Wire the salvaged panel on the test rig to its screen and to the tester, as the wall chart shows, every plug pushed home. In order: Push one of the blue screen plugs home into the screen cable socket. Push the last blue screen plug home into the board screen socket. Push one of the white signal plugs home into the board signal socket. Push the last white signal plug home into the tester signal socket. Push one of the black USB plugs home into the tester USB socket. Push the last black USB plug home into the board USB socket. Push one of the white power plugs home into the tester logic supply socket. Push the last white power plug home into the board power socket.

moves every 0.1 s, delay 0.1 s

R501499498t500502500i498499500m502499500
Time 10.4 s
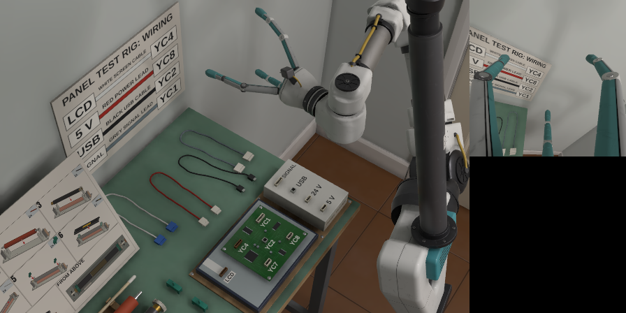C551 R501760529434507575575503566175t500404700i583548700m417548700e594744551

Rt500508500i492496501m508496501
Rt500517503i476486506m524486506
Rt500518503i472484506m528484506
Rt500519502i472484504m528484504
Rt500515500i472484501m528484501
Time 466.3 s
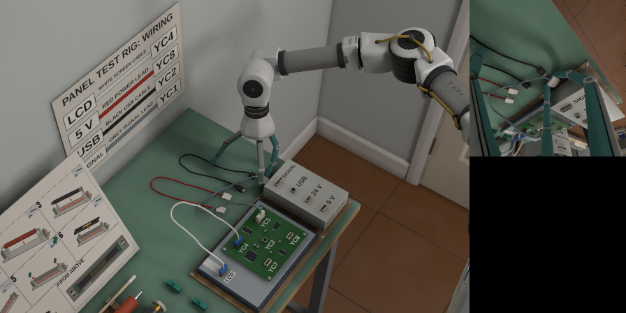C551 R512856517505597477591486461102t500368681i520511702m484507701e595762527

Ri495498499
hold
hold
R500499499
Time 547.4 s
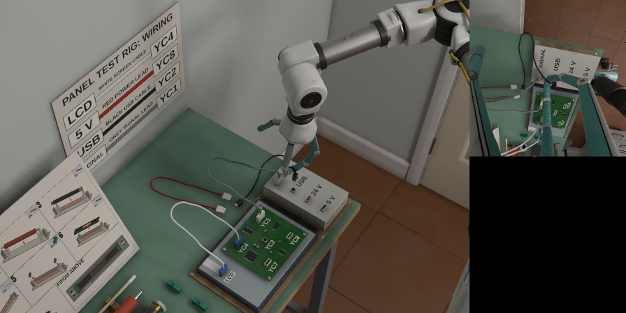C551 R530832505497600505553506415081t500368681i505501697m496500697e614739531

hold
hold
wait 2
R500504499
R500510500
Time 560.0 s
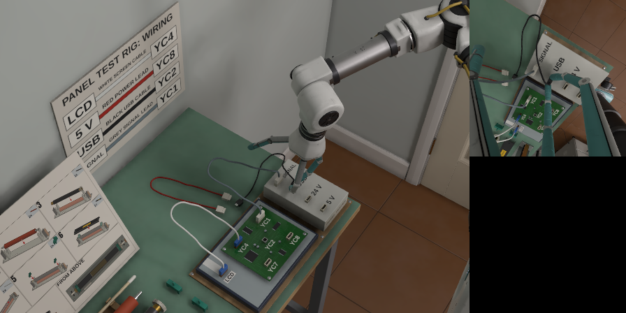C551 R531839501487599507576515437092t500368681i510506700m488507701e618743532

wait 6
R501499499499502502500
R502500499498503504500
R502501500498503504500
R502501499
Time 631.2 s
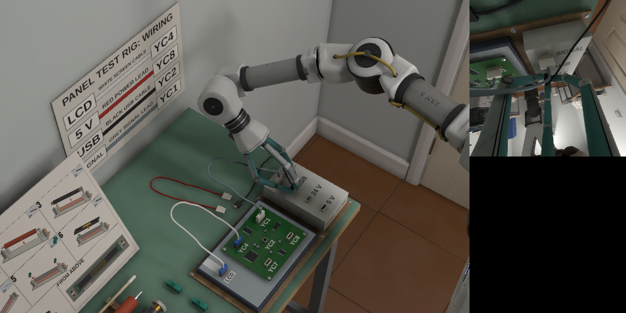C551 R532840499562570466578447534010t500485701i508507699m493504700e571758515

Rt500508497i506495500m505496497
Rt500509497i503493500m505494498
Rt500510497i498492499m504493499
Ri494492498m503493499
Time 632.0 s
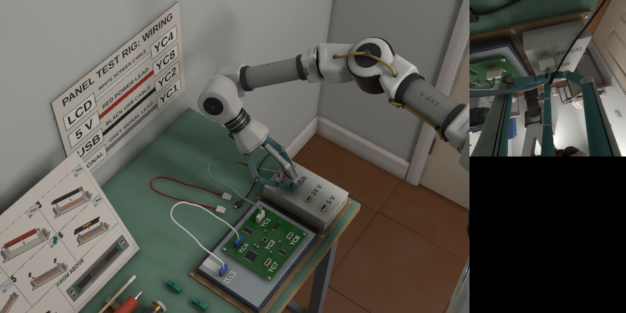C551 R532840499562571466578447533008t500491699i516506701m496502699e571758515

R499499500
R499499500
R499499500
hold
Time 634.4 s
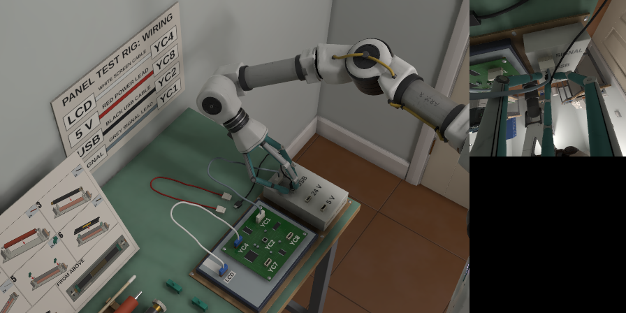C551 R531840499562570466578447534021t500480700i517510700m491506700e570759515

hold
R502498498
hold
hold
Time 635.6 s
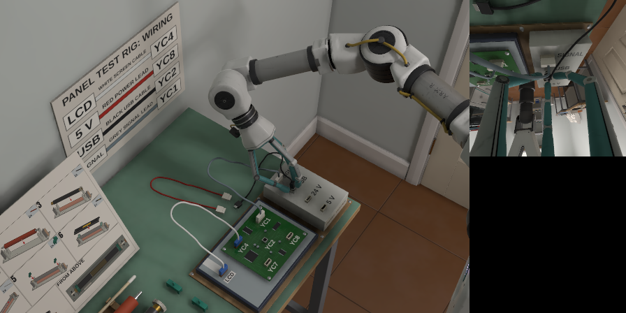C551 R532839500551581470582465546021t500480700i517510700m491506700e580753521

R504494500496488517500
R503495500497491514500
R503497500497493510500
R502497499498496507500
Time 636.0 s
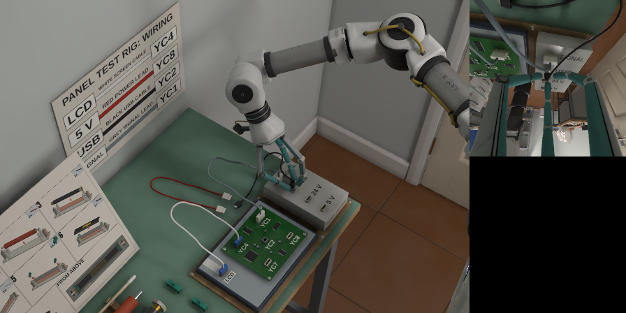C551 R532839501540587473580481556021t500480700i517510700m491506700e589750525

hold
hold
hold
hold
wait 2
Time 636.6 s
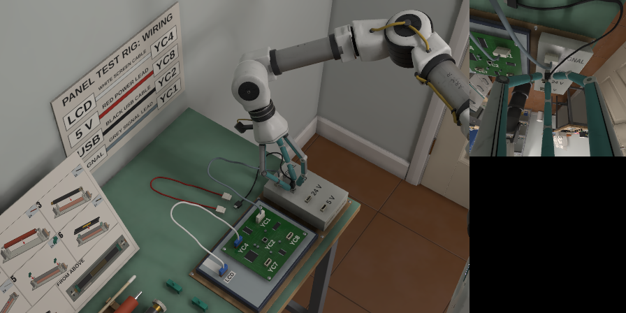C551 R532839501538588472580484558021t500480700i517510700m491506700e591749526

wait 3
Rt500507500i491494500
hold
hold
Rt500503499i495496499
Rt500505499i493494498
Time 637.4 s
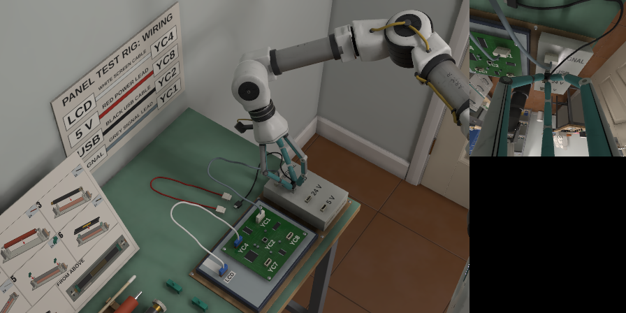C551 R532839501538588472580484558013t500485700i510507700m491506700e591749526

Rt500506498i491492497
Rt500508498i490490497
Rt500509497i491488495
Rt500510497i492486495
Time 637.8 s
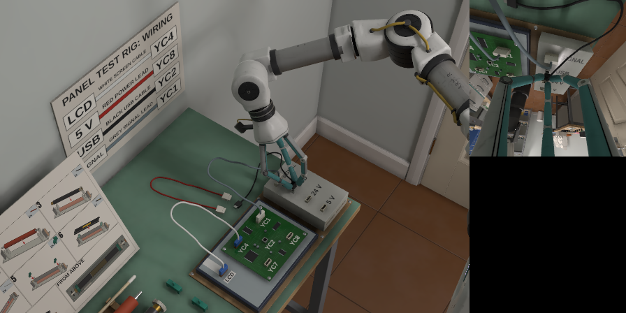C551 R532839501538588472580484558010t500485700i506507700m491506700e591749526

hold
hold
R499499499500498500500
R499499499500496500500
R498500499500495500500
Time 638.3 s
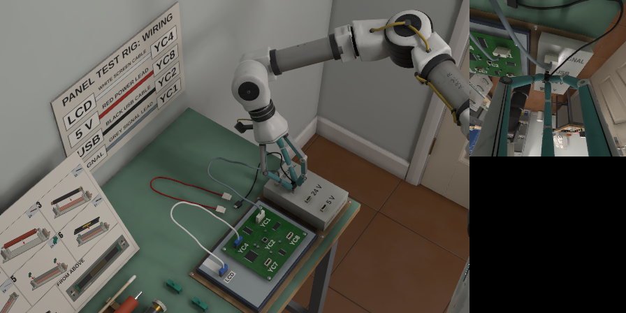C551 R532839501538588473579484559010t500485700i506506700m491506700e590750526

R499500499501495500500
R499500499
R500500499
R500501499500499500500
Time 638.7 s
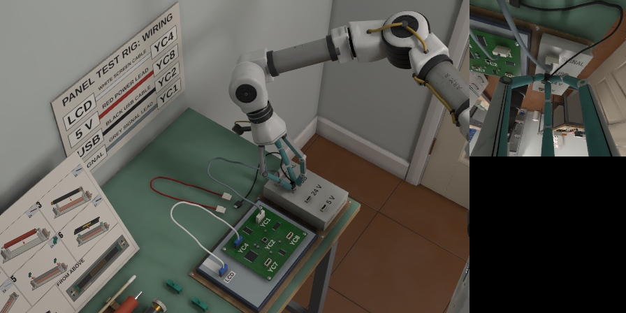C551 R531839501539588475577484562010t500485700i506506700m491506700e589749525

hold
hold
hold
hold
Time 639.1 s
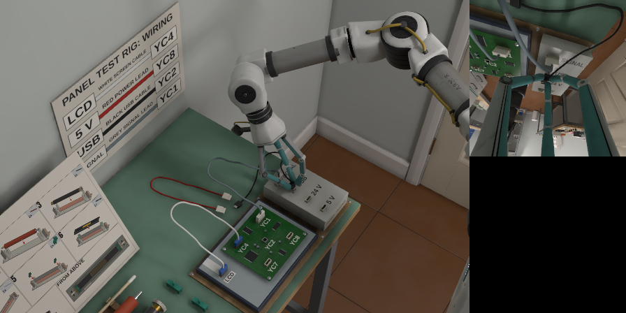C551 R531839501539588475576484563010t500485700i506506700m491506700e588750525

hold
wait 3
R500500499
R500500499500499500500
R500501499
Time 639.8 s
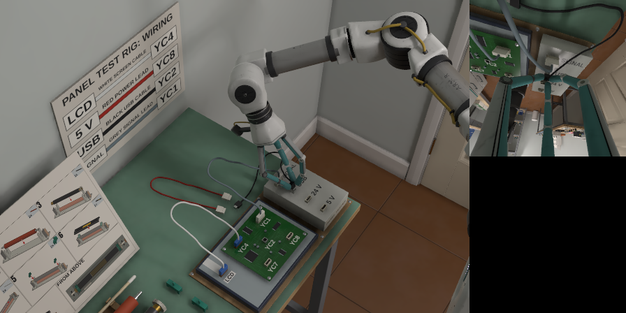C551 R531839501539588475576484563010t500485700i506506700m491506700e588750525

R499501499500498500500
hold
hold
R500500499
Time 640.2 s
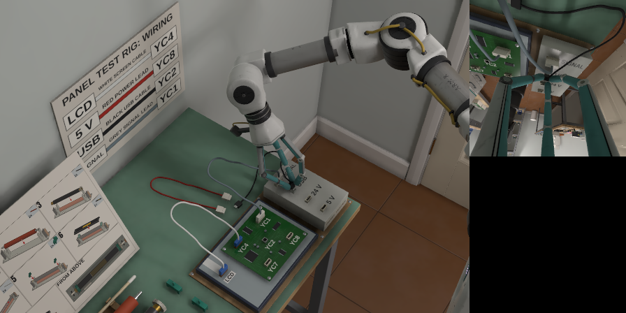C551 R531840501540588475575484564010t500485700i505506700m491506700e588750525

hold
hold
hold
hold
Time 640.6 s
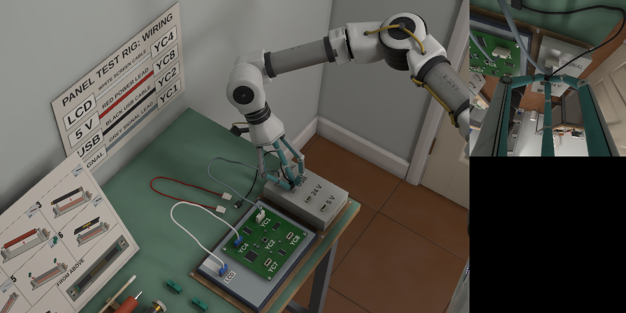C551 R531840501540588476575484564010t500485700i505506700m491506700e587750525

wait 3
R502500498502500502500
R503499497504500505500
R504499496506500507500
R505499496506500508500
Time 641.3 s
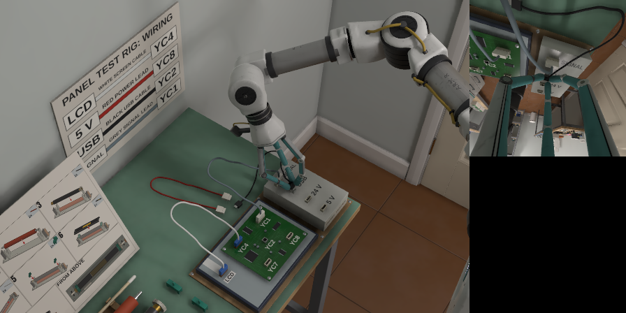C551 R531840501537590478575485564010t500485700i505506700m491506700e590749526

R505499496506500508500
R505499496506500507500
R505499496505500507500
R504499496504500506500t500502500i503498500
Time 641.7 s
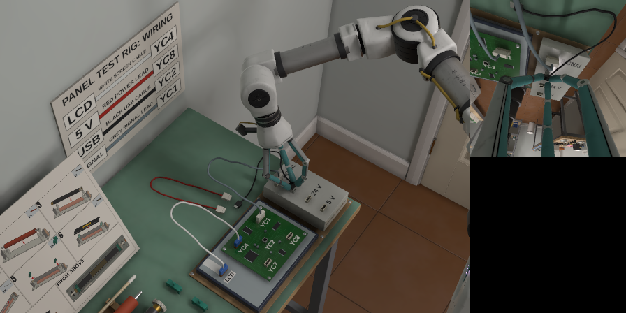C551 R531840501529594484576487563010t500485700i505506700m491506700e595747527

R504499496503501505500t500504499i505496500
R504500497503501504500t500505498i507494499
R503500497t500507497i505491498
R502499497501500501500t500508497i501490497
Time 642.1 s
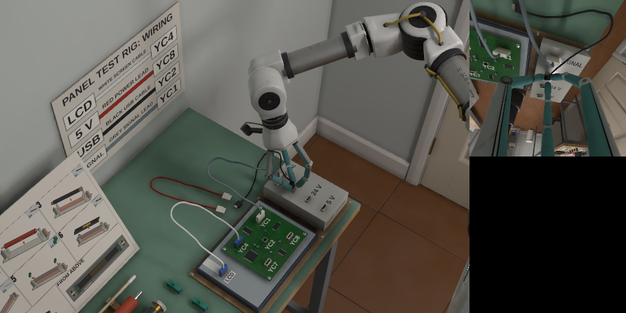C551 R532840500525596487578488562013t500486699i513506700m491506700e598746528

Rt500508498i495490498
R501499498
hold
hold
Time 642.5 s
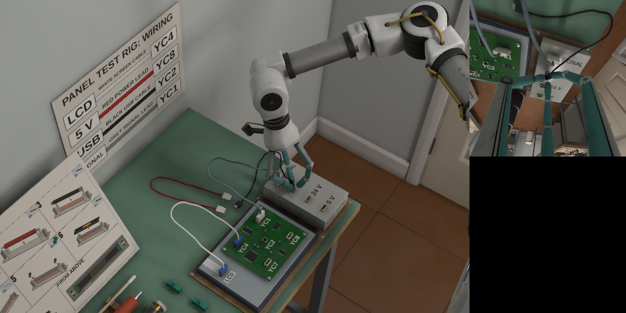C551 R532840500525596488577488562013t500488699i515505701m491506700e598746528

hold
hold
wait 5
R501499498
R501498499
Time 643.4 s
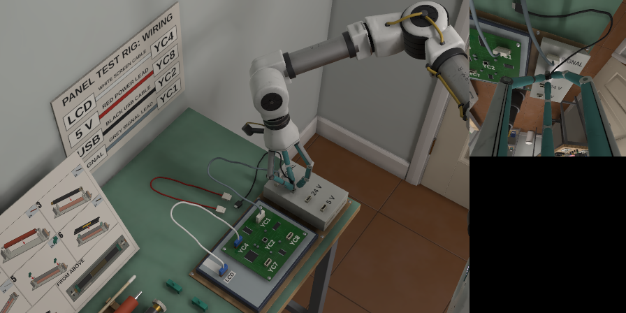C551 R532840500525596488577488562013t500488699i515505701m491506700e598746528

hold
hold
R500498498
hold
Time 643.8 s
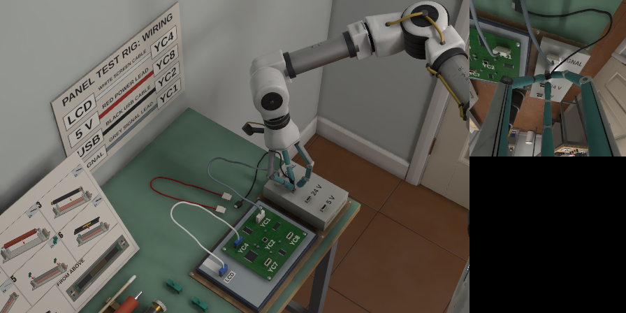C551 R533840500525596487577488562013t500488699i515504701m491506700e598746528

hold
hold
Rt500488500i507504500m496502500
Rt500485499i513507500
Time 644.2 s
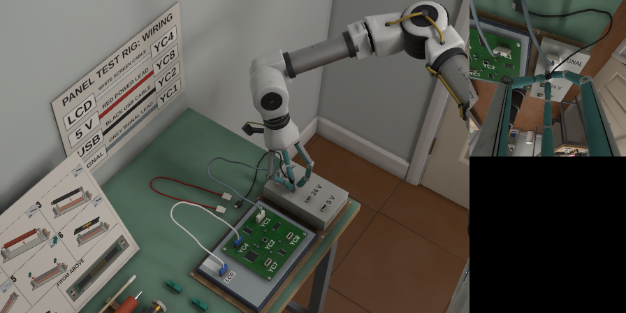C551 R532839500525596487577488562015t500487699i516504701m490506700e598746528

Ri516510500
Rt500492500i506506500
Rt500499501i496501499
Rt500502502i492499499
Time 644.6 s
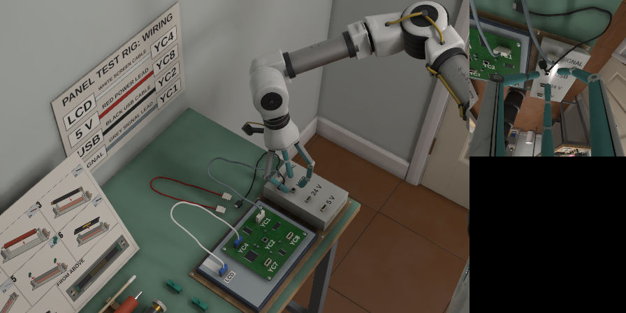C551 R532839500525596487577488562036t500472699i527513701m487508700e598746528

Rt500503501i494499499
hold
Rt500501500
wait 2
Rt500504500i495498500
hold
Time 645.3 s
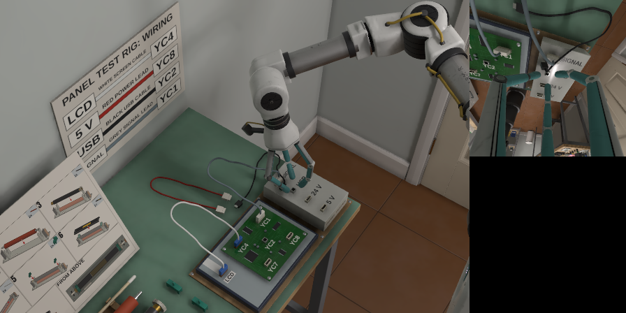C551 R532839500525596487577488562029t500477700i521512700m487508700e598746528

hold
Rt500501500
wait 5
R500499498500502505500
R500499497499505509500
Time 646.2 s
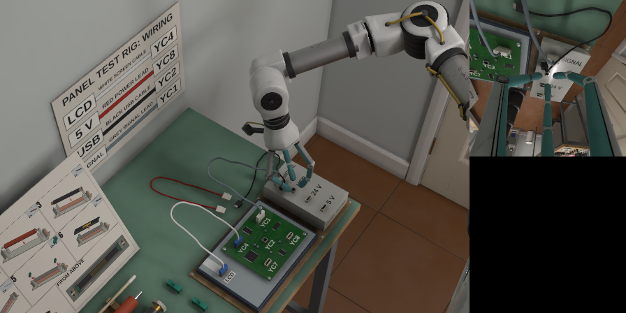C551 R532839500524596487578489562024t500480700i517510700m487508700e599746529

R500499497498507513500
R500500497497508515500
R499500497497508515500
R499501496497508515500
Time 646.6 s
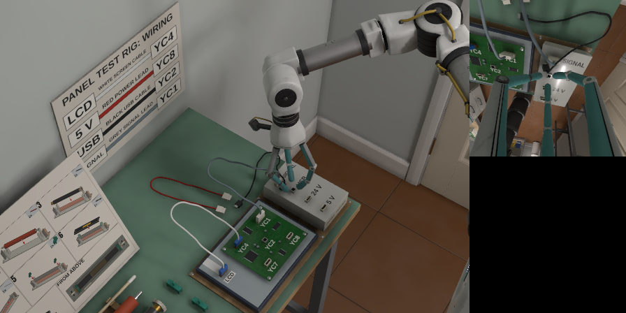C551 R531840499509598484583502556024t500480700i517510700m487508700e609747531

R499501498497508515500
R499502499497508515500
R500503501497508515500
R500503502497508515500
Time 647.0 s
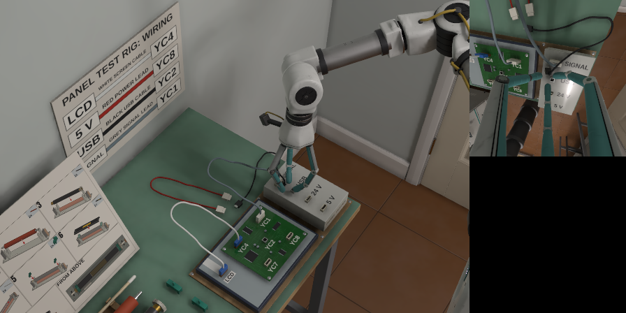C551 R529841499491598481586517548024t500480700i517510700m487508700e620749533

R499503502497508516500
R499503501497508515500
R500502500498506511500
hold
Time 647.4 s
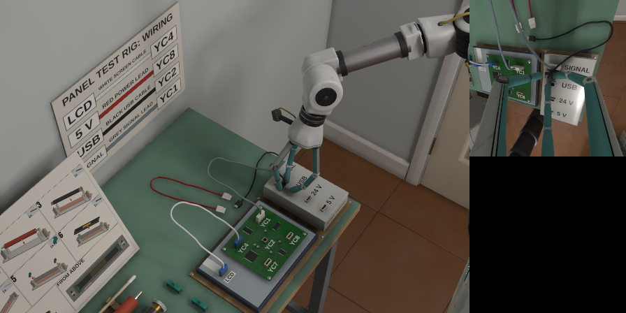C551 R528842500474595480586532540024t500480700i517510700m487508700e631752533

R500499499
hold
hold
hold
hold
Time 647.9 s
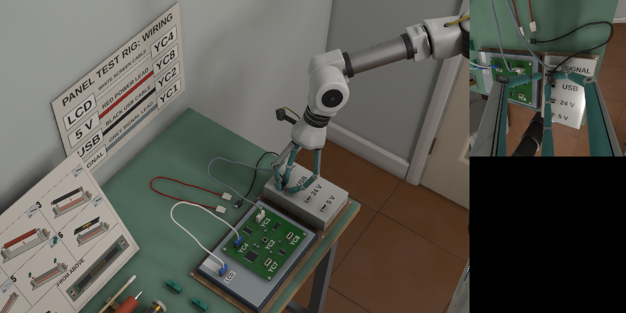C551 R528842500472594480586534539024t500480700i517510700m487508700e632752533

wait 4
Rt500505500i493495500
hold
hold
hold
Ri496498499
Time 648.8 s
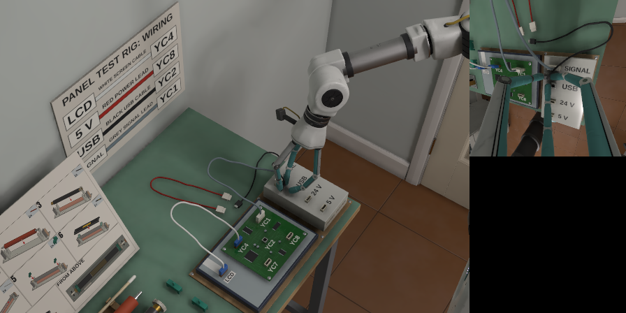C551 R528842500472594480586534539017t500484700i511506700m487508700e632752533

Rt500502500i495498498
Rt500503499i494497497
Rt500504499i495496497
Rt500504498i496495497
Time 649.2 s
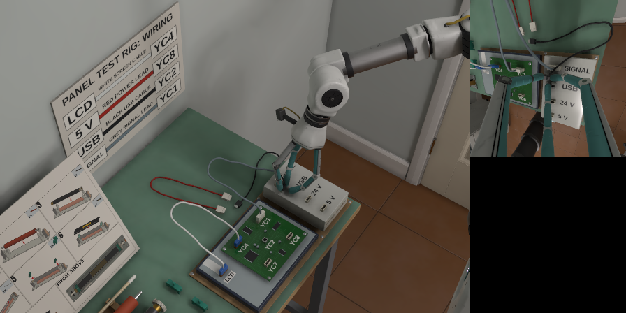C551 R528842500472594480586534539015t500484700i508507699m487508700e632752533

Rt500504498i499494498
hold
hold
hold
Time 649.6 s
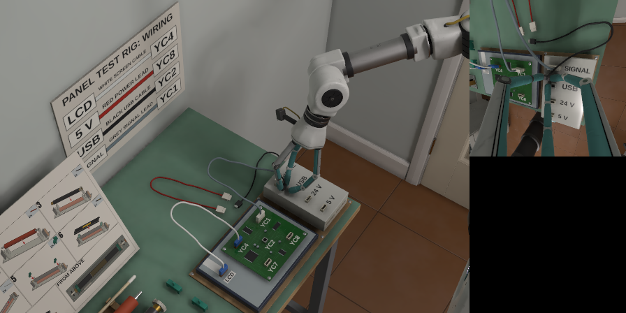C551 R528842500472594480586534539015t500485699i509506698m487508700e632752533

R500496498502499497500e494496500
R501493498503498494500
R500490498504497492500
R501490498504497490500
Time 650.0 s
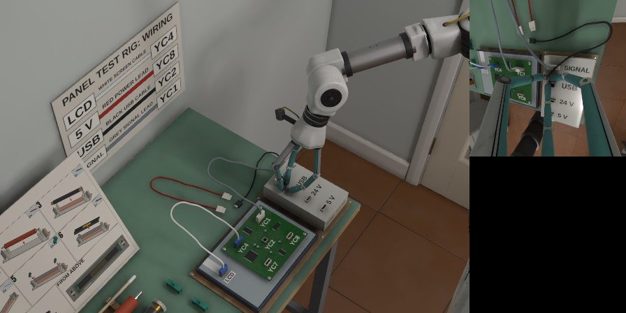C551 R528841500476595481586530541015t500485699i509506698m487508700e629751533

R502491497504498488500
R504493496504499485500
R505495495505499483500
R506495495505499482500
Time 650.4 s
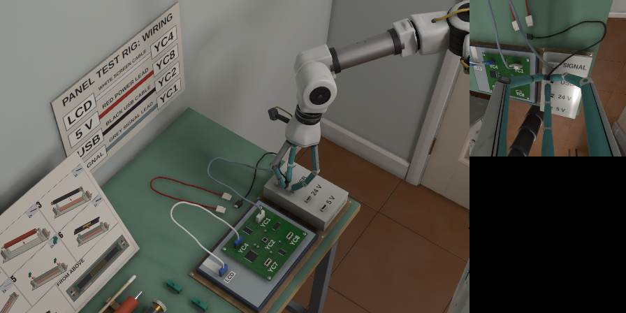C551 R530839500489598484589517543015t500485699i509506698m487508700e620748533

R506496495505500481500
R507497495505500482500e464489492
R505497496504500487500e473490494
hold
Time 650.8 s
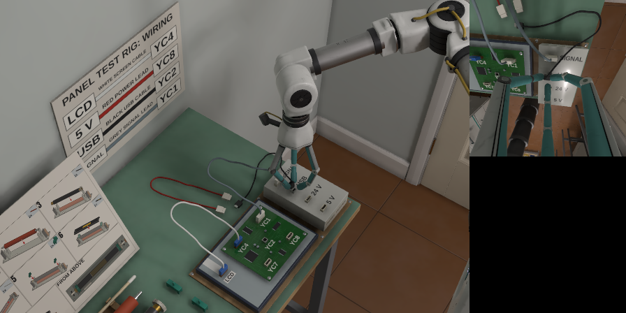C551 R533839499508599489590497544015t500485699i509506699m487508700e608745531

hold
hold
hold
hold
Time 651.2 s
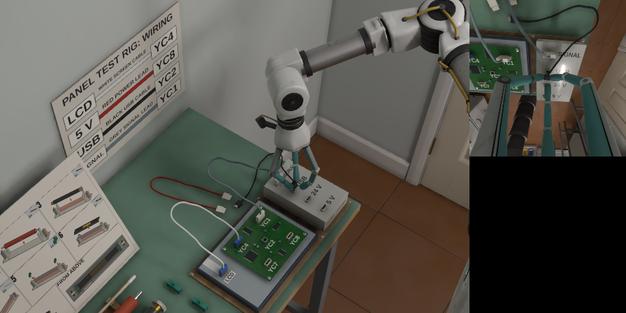C551 R533838499513599490589493544015t500485699i509506699m487508700e607744531

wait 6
R500500500
R499502501499500501500
R499503502498500502500
R499503502497500502500
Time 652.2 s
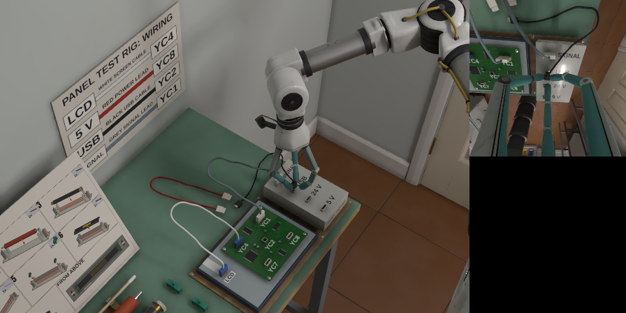C551 R533839499512599490589494544015t500485699i509506699m487508700e607744531

R500502501
R500501500
R500501499
hold
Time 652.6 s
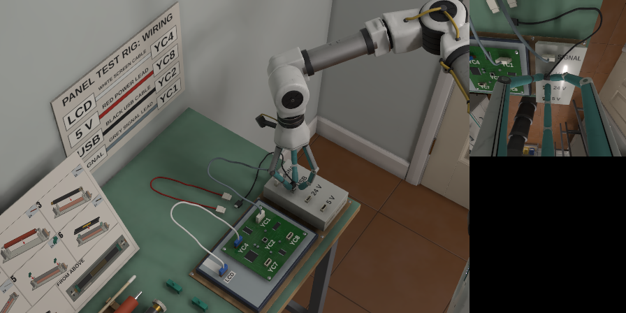C551 R533840500511599488590496544015t500485699i509506698m487508700e608745531

R500501499
R499500499
R499500499
R499500499
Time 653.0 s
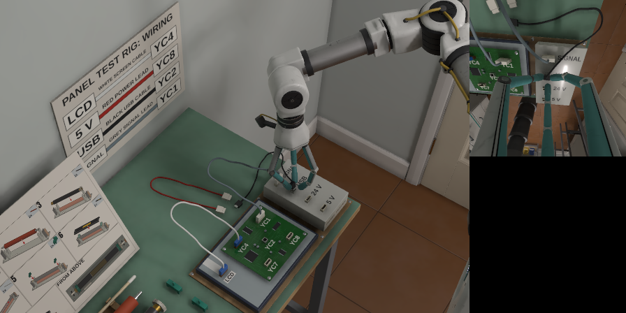C551 R533840500511599488590496544015t500485699i509506698m487508700e608745531

hold
hold
hold
hold
